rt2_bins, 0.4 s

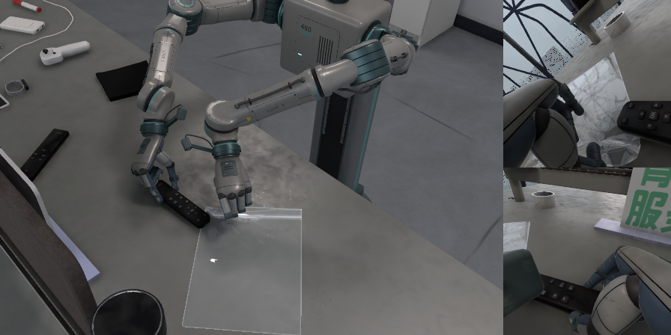R 721 4 23, -1 57 -82, 100 2 0, 14, tips 15 22 122, 15 70 123, 7 32 70, -8 29 64, -17 31 57. L 685 164 21, 18 22 -96, -60 -74 -28, 22, tips 17 -19 106, 17 -76 105, 6 -36 87, -8 -31 78, -18 -32 71. Camera 1231 681 908, -55 -46 -70, -65 76 2

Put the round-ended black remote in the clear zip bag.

0 128 128 128 128 128 128 255 128 128 128 128 128 128 128 128 128 128 128 128 128 128 128 131 131 135 132 125 128 195 128 128 128 128 128 128 128 128 128 128 128 128 128 128 128
